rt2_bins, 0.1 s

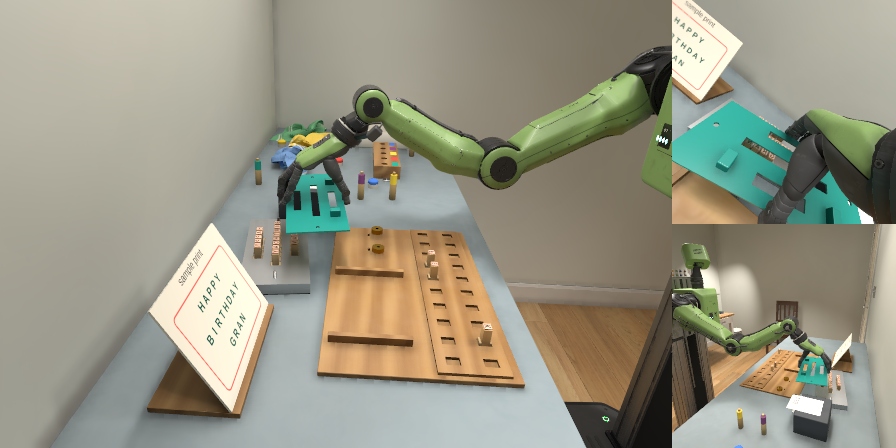R 737 -117 113, 2 1 -100, 100 8 3, 96, tips 15 -20 119, 21 108 123, 4 108 125, -12 108 122. Base. Camera 704 780 482, -1 -91 -42, -100 0 3

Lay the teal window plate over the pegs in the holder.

0 128 128 128 128 128 128 0 128 128 128 128 128 128 128 128 128 128 128 128 142 128 128
